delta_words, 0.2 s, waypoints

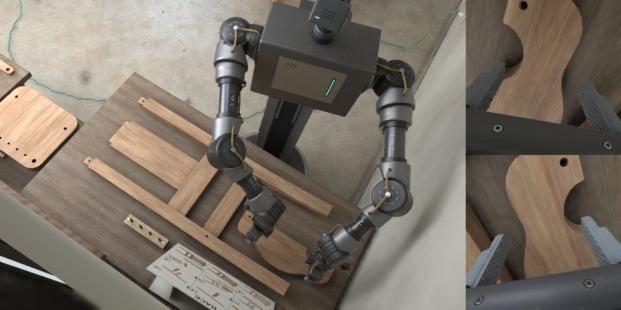R 204 1472 343, 0 100 1, 66 -1 75, 86. L 405 1473 215, 0 100 1, -41 1 -91, 86. Base. Camera 1551, 7 91 41, 100 -7 0

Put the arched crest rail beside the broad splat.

R down 38 away 1 tipaway 0 L right 1 down 37 near 1 tipaway 0 B500500500
